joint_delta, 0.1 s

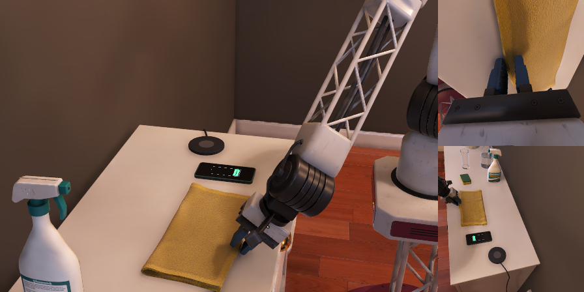R joints -61 -9 62 83 -54 41 15, 475 623 24, 59 -3 -81, 81 -3 59, 16. Camera 327 1527 729, 19 -86 -47, -98 -21 0

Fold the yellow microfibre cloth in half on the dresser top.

R496485516491508507492500
